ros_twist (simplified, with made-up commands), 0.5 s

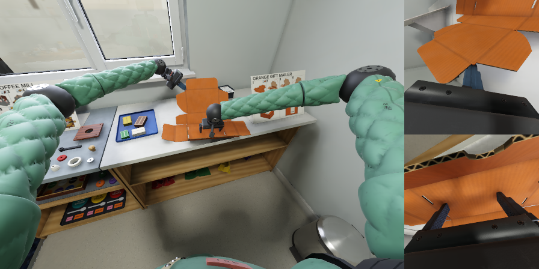R 772 -93 798, 43 3 -90, -7 100 0, 110. L 996 46 962, 2 -72 -69, -1 69 -72, 0. Base. Camera 146 -5 1346, 73 -4 -68, -6 -100 0

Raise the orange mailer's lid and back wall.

right_twist: {linear: {x: 0.000, y: 0.001, z: 0.000}, angular: {x: 0.00, y: 0.00, z: 0.00}}
right_gripper: {position: 0.110}
left_twist: {linear: {x: -0.173, y: -0.013, z: 0.050}, angular: {x: -0.11, y: 0.44, z: -0.09}}
left_gripper: {position: 0.000}
cmd_vel: {linear: {x: 0.000, y: 0.000}, angular: {z: 0.000}}
